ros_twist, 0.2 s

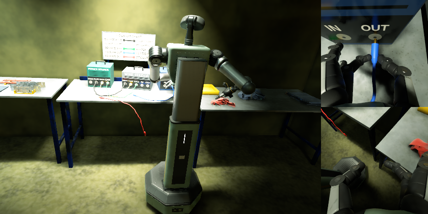R 238 -409 983, 54 48 -69, 67 -74 0, 43, tips 0 -31 144, 23 101 131, 0 30 146, -23 100 131. L 705 -50 918, 64 5 -77, -2 -100 -8, 11, tips 0 16 145, 23 -75 146, 0 -13 146, -23 -75 146. Base. Camera -1516 415 1669, 90 -14 -41, -12 -99 7

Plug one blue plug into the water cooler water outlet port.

right_twist: {linear: {x: 0.000, y: 0.000, z: 0.000}, angular: {x: 0.00, y: 0.00, z: 0.00}}
right_gripper: {position: 0.043}
right_thumb: {thumb_x: 0.000, thumb_y: 0.000, thumb_z: 0.000}
right_index: {index_x: 0.000, index_y: 0.000, index_z: 0.000}
right_middle: {middle_x: 0.000, middle_y: 0.000, middle_z: 0.000}
right_ring: {ring_x: 0.000, ring_y: 0.000, ring_z: 0.000}
left_twist: {linear: {x: 0.000, y: 0.000, z: 0.000}, angular: {x: 0.00, y: 0.00, z: 0.00}}
left_gripper: {position: 0.000}
left_thumb: {thumb_x: 0.000, thumb_y: 0.000, thumb_z: 0.000}
left_index: {index_x: 0.000, index_y: 0.000, index_z: 0.000}
left_middle: {middle_x: 0.000, middle_y: 0.000, middle_z: 0.000}
left_ring: {ring_x: 0.000, ring_y: -0.005, ring_z: -0.002}
cmd_vel: {linear: {x: 0.000, y: 0.000}, angular: {z: 0.00}}
